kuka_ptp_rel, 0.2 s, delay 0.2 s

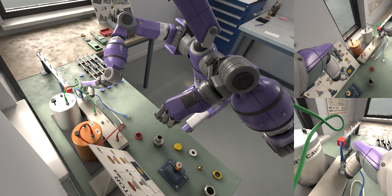R joints 139 25 -126 93 -131 71 -21, 681 -142 48, 50 21 -84, 44 -90 3, 2, tips 20 34 108, 18 57 109, 6 45 62, -10 43 55. L joints 139 74 -62 110 95 -91 34, 475 289 317, -2 -14 -99, -99 14 0, 13, tips 17 -27 106, 17 -67 107, 7 -44 74, -10 -40 66. Torso joints 281. Base. Camera 713 503 720, -38 -57 -73, -89 45 11

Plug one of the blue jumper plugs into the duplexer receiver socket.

R: PTP_REL {A1 -0.38, A2 -0.23, A3 0.00, A4 -0.54, A5 -0.13, A6 -0.21, A7 -0.02}
R: GRIP(0.5)
R: SET_thumb({thumb_x -0.8, thumb_y -3.0, thumb_z 1.8})
R: SET_index({index_x -0.5, index_y 3.6, index_z 2.0})
L: PTP_REL {A1 -0.02, A2 -0.04, A3 -0.02, A4 -0.05, A5 -0.03, A6 0.01, A7 -0.01}
